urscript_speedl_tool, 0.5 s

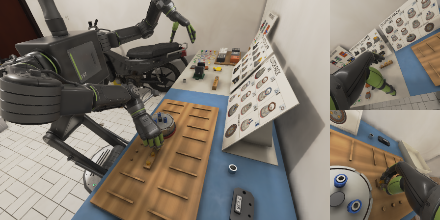R -66 462 388, 7 99 -9, 60 -11 -79, 5, tips 15 36 124, 24 58 126, 6 54 125, -10 40 64, -21 39 57. L 79 188 864, 0 100 0, -97 0 24, 96, tips 15 12 123, 21 -106 124, 4 -106 125, -13 -107 122, -28 -104 102. Base. Camera 505, -4 60 80, 100 7 0

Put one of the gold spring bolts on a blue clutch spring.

speedl(in_tool([0.007, 0.000, -0.047, -0.01, 0.01, -0.07]), a=5) # right
rq_move(255) # right
set_thumb([0.001, 0.003, -0.001]) # right
set_index([-0.001, -0.003, -0.002]) # right
set_middle([0.000, 0.002, 0.001]) # right
set_ring([0.000, 0.001, -0.010]) # right
set_little([0.000, 0.000, -0.008]) # right
speedl(in_tool([0.000, 0.000, 0.000, 0.00, 0.00, 0.00]), a=5) # left
rq_move(0) # left
set_thumb([0.000, 0.000, 0.000]) # left
set_index([0.000, 0.000, 0.000]) # left
set_middle([0.000, 0.000, 0.000]) # left
set_ring([0.000, 0.000, 0.000]) # left
set_little([0.000, 0.000, 0.000]) # left
set_base([0.000, 0.000, 0.000])
